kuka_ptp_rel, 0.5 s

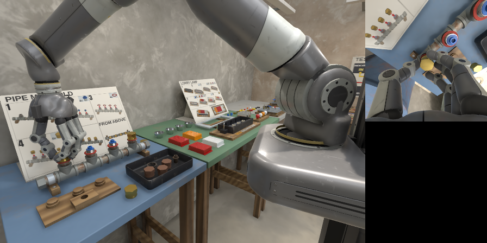R joints -35 47 -26 75 0 74 140, 685 222 961, 0 0 -100, -89 -45 0, 34, tips 0 -26 176, 30 9 173, 0 31 180, -30 9 173. Torso joints 758. Base. Camera 119 510 1199, 45 -85 -27, -88 -47 -1

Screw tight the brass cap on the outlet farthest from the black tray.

GRIP(49.7)
SET_thumb({thumb_x 0.0, thumb_y -12.5, thumb_z 0.8})
SET_index({index_x 0.0, index_y 20.2, index_z 4.3})
SET_middle({middle_x 0.0, middle_y 1.7, middle_z -1.6})
SET_ring({ring_x 0.0, ring_y 21.1, ring_z 4.7})
